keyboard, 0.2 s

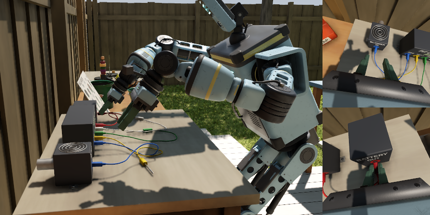R -269 381 1424, -60 79 -11, -16 2 99, 12. L -110 270 883, -61 79 -11, -17 1 99, 40. Base. Camera 1281, 0 25 97, 100 0 0

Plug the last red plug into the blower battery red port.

R> a4 s1 x12
